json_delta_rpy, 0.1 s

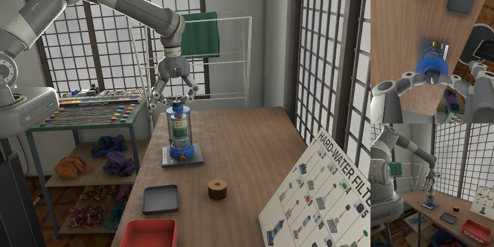R 574 237 1059, 1 0 -100, -94 -35 -1, 24, tips 0 -25 158, 30 95 176, 0 23 160, -30 95 176. Base. Camera 844 -839 1437, -21 90 -38, 98 19 -8

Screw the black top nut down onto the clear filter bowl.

{"arm": {"grip": 0.07, "thumb": {"thumb_x": 0.0, "thumb_y": -3.0, "thumb_z": 1.5}, "middle": {"middle_x": 0.0, "middle_y": 6.0, "middle_z": 2.5}}}
